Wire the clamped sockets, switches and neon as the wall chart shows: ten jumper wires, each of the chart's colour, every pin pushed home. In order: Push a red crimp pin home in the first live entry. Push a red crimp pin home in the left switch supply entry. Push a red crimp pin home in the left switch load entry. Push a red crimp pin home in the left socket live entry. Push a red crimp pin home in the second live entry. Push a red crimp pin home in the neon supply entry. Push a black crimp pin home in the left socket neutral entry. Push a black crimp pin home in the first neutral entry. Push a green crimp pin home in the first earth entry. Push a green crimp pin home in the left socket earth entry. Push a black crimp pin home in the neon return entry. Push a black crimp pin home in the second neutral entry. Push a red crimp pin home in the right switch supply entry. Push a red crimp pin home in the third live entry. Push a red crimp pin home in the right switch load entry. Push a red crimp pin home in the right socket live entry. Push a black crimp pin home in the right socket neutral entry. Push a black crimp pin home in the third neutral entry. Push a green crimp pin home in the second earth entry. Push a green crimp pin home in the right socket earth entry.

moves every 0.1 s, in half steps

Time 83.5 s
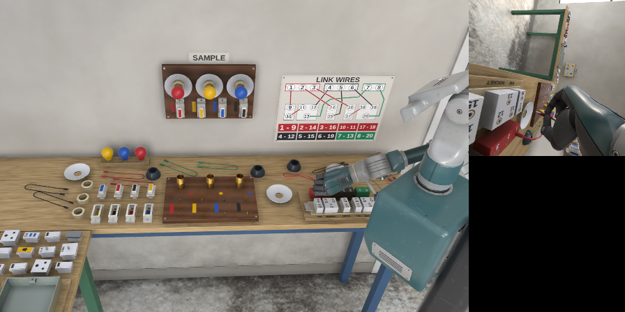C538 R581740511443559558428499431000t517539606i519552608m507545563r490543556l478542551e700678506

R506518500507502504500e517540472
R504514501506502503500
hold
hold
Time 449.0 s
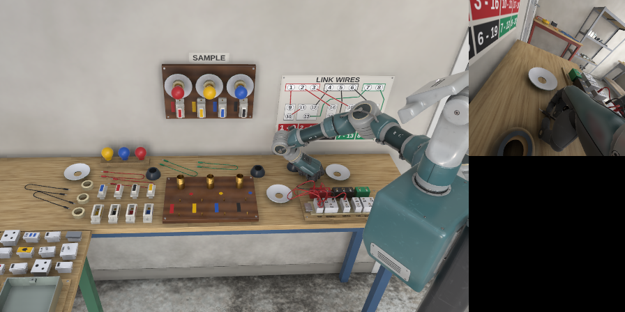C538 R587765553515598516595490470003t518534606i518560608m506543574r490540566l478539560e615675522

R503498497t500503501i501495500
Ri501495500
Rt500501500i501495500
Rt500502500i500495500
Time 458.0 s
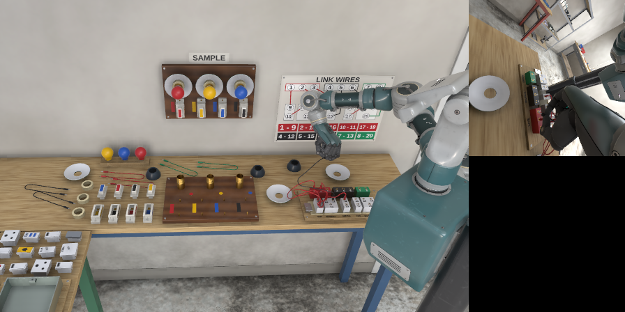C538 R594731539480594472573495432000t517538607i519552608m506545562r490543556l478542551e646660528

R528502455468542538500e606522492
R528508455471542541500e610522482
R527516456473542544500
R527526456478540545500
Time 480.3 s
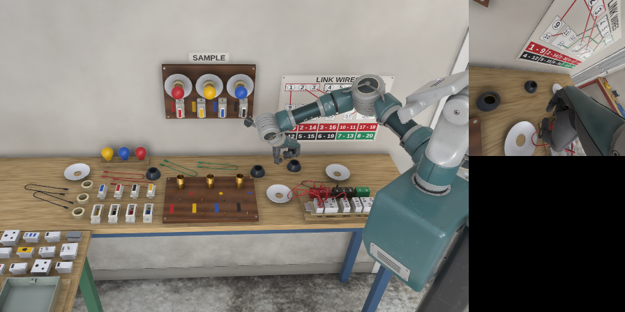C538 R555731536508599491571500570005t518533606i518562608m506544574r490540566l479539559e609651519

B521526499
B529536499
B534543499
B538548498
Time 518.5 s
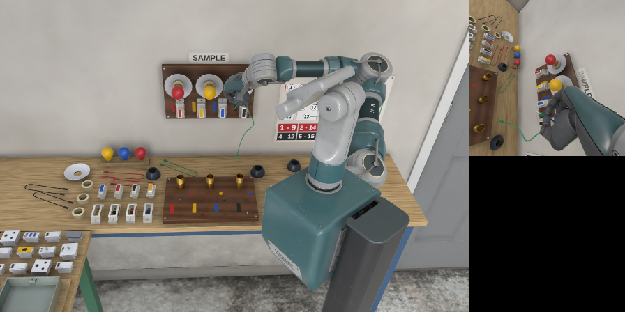C538 R514674539517593533416496554000t517538607i519552609m506546562r490544556l477542550e609635520

R554514500524450484500
R551518500525450486500
R545522500523456489500
R538522498520462491500e569526470
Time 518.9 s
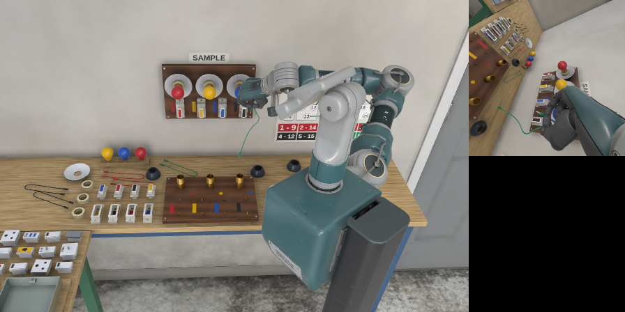C538 R524677540510584553402498521000t517538607i519552609m506546562r490544556l477542550e625643516

R520518494514472494500e548480466
R510510493508482497500e531442460
R510504496504490499500e522436460
R511502500e518464473
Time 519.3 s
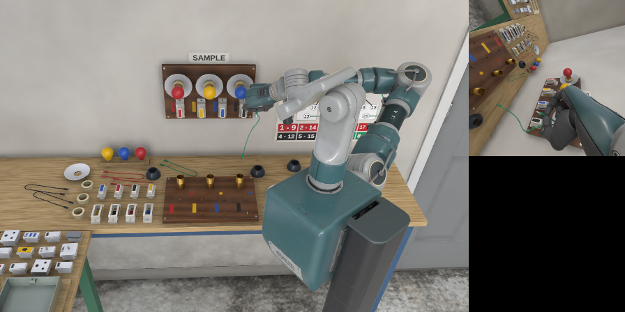C538 R528680541504579561400500506000t517538607i519552609m506546562r490544556l477542550e632634508

Re510490490
hold
hold
hold
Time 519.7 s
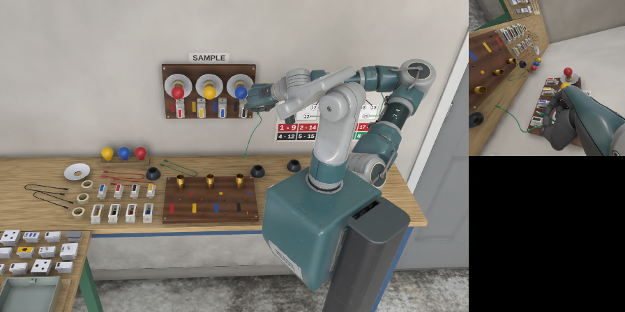C538 R529680541503579561400500506000t517538607i519552609m506546562r490544556l477542550e633632507

hold
R500498494501500501500
B499499500
R500498497 B495493500
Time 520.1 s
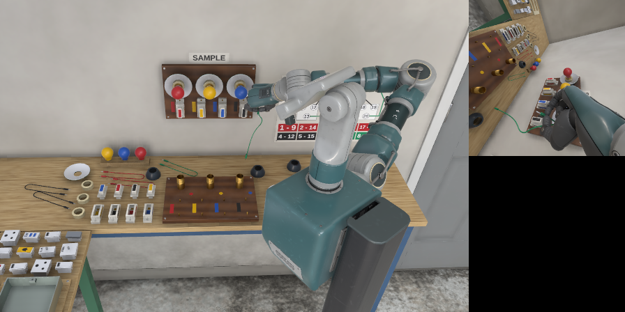C538 R529680541503579561400500506000t517538607i519552609m506546562r490544556l477542550e634632507

B488485500
B481475501
B475467501
B471460501
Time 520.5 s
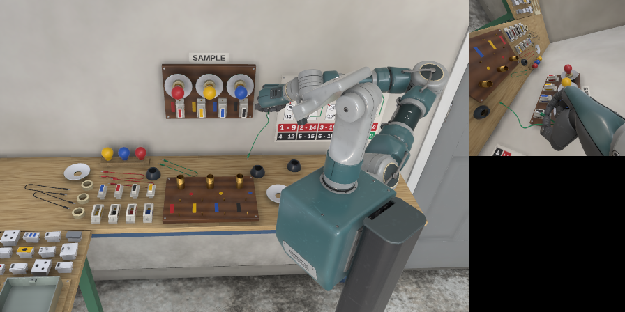C538 R540680541503579561400500506000t517538607i519552609m506546562r490544556l477542550e646633507

B467457501
B466454501
B465454501
B466455501
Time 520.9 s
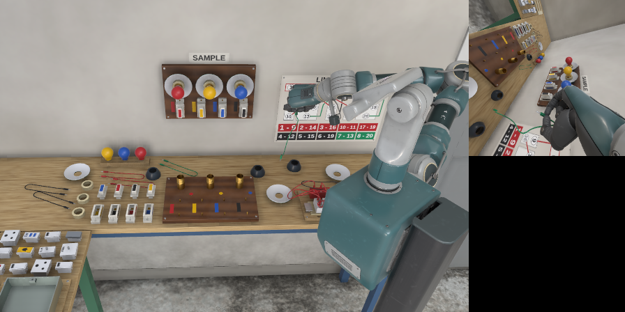C538 R564680541503579561400499505000t517538607i519552609m506546562r490544556l477542550e669633508

B468459501
B472463501
B477470501
B483477501
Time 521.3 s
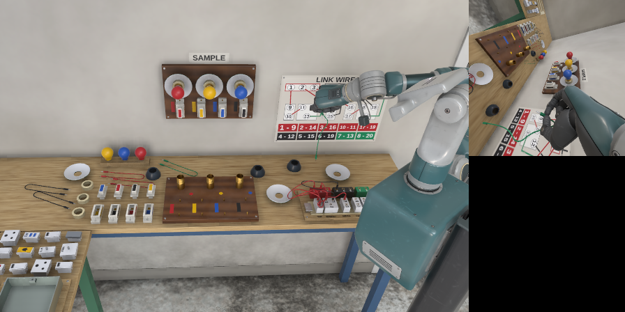C538 R584680541502579561400499505000t517538607i519552609m506546562r490544556l477542550e688632508

B490486500
hold
hold
hold
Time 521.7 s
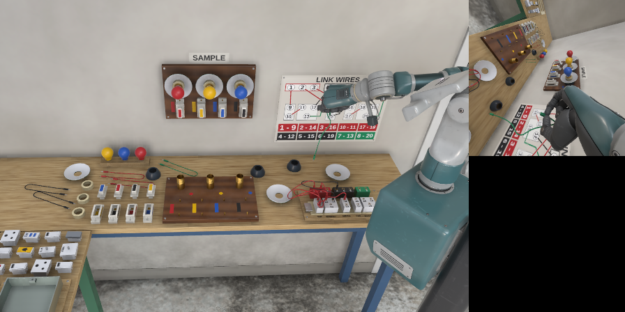C538 R589680542502579561400499505000t517538607i519552609m506546562r490544556l477542550e692632508

hold
hold
hold
hold
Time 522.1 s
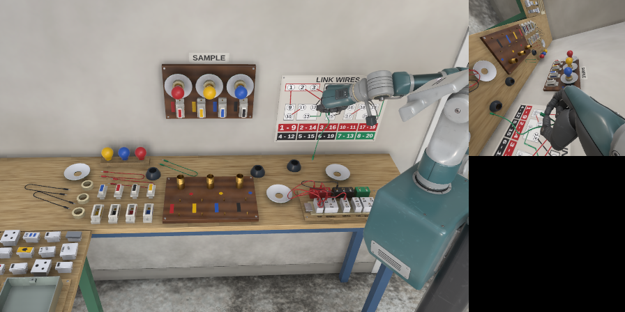C538 R588680542503579561400499505000t517538607i519552609m506546562r490544556l477542550e693633508

hold
hold
hold
hold
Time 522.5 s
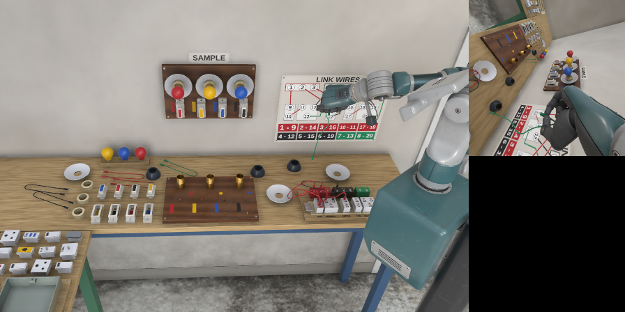C538 R588680542503579561400500505000t517538607i519552609m506546562r490544556l477542550e693632508

hold
hold
hold
hold
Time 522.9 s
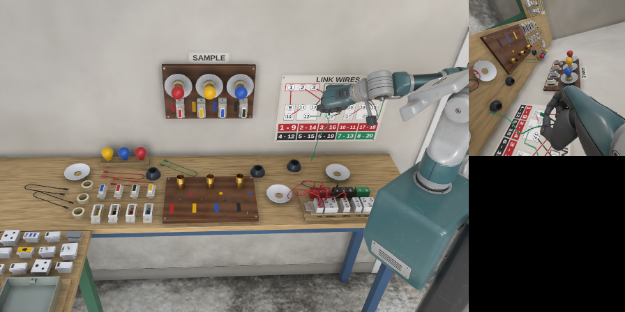C538 R588680542503579561400499505000t517538607i519552609m506546562r490544556l477542550e693632508

hold
hold
hold
hold
hold
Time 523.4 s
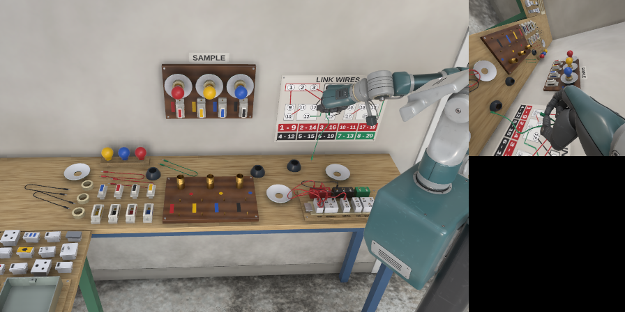C538 R588680542503579561400500505000t517538607i519552609m506546562r490544556l477542550e693632508

hold
hold
hold
hold
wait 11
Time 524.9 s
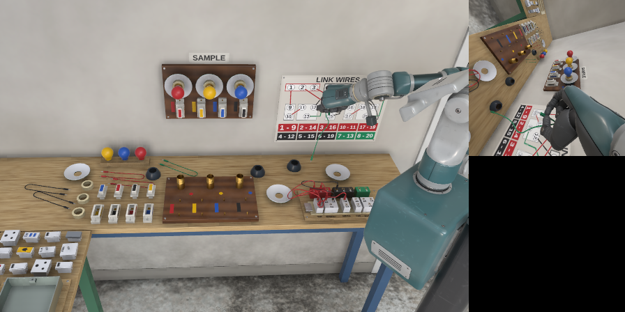C538 R588680542503579561400500505000t517538607i519552609m506546562r490544556l477542550e693632508

hold
hold
hold
hold
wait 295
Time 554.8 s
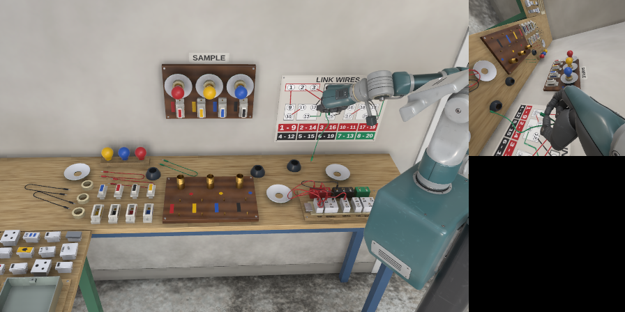C538 R588680542503579561400500505000t517538607i519552609m506546562r490544556l477542550e693632508

R500496497494516500500e492504509
R500492497487534502500e476500516
R499490499483552503500e459496524
R499486499480564506500e449484523
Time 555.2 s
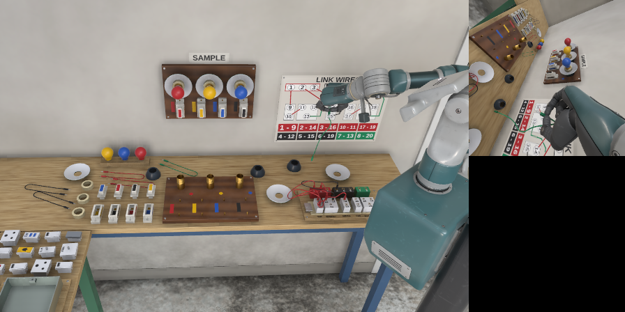C538 R589679542514584553404500527000t517538607i519552609m506546562r490544556l477542550e688632511

R499484499477576511500t503516490i504484488m500499501r500499500
R501482499477584514500
R503484497480588517500
R503484497483590520500t503519488i504482486e442462502
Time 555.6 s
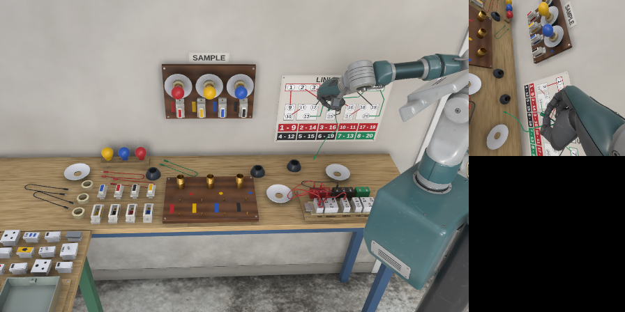C538 R589676541529592525435500576000t517538607i519552609m507545562r490543556l477542550e675624514

R503486497487590521500t504521486i505480484e446464498
R503486497492590523500e450470499
R503486494496590521500t503518488i504482486e453476499
R503488494499592521500t502515491i503486490m500501499e453478499
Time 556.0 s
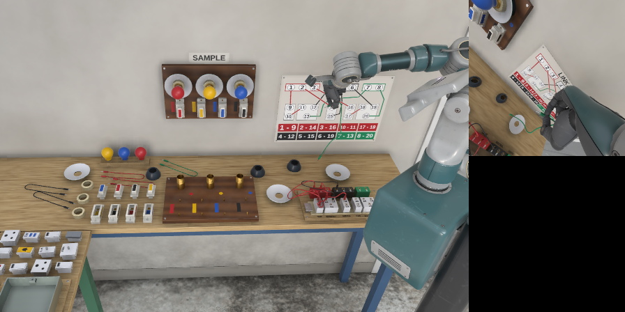C538 R590674540522598501495500600000t517538607i519552609m507545563r490543556l477542550e664617513

R501490493502592518500t503516490i504484488m500501500e452472492
R501490493506592517500t503519488i504482486e450474490
R503490491507592513500t504521486i505480484e450482493
R503490491507592510500t503518489i504483487r500501499e452488498
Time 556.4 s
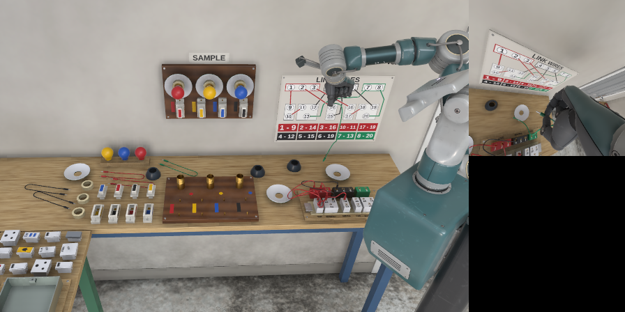C538 R590672539508600495552500586000t517538607i519552609m507546562r490543556l477542550e654612512

R501492493507592507500t503516490i504484488e450492499
R500494494509592506500t503519488i504482486e452498500
R500496494507592501500t504521486i505480484
R500496494504592501500t504524483i505478481r500499500e453494493
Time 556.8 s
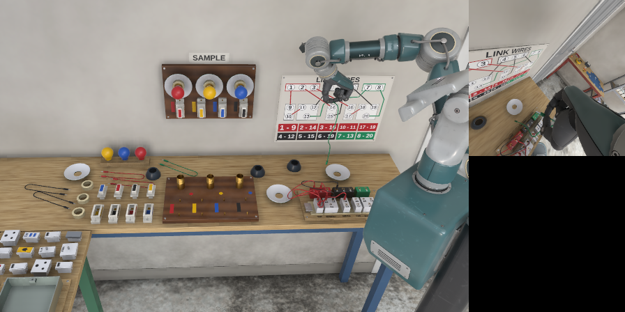C538 R590671538501600498596500527000t517538607i519552609m507546562r490544555l477542550e644611512

R499498496504594501500t505526480i506476478e453484485
R497496497503594500500t506528478i507474476e456486485
R496498499500592500500e463496492
R494500500496592501500e476508502
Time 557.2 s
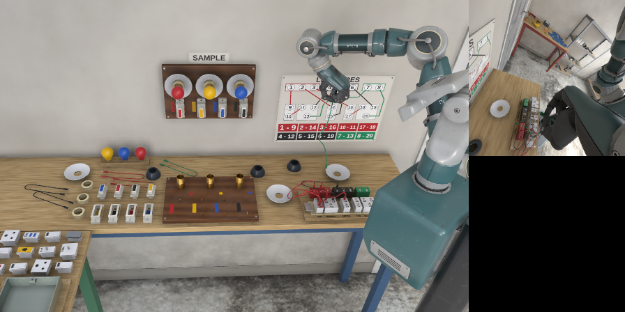C538 R589670538500600500595500468000t517539607i519553609m507546562r490543555l477542550e635608508

R493504504493592507500e502528521
R493506507492592509500e533548541
R496510510490590513500e564564552
R499514516490590521500e588572550
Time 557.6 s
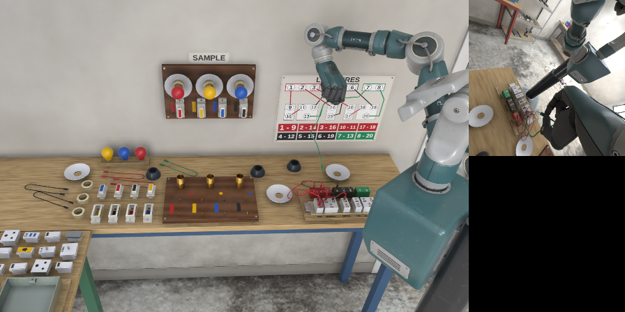C538 R587672540493600497547500412000t517539607i519553609m507546562r490543555l477542550e641617515

R509532528490582535500e619588544
R520554539492574548500e640600532
R522586541499564558500
R517610531506556562500
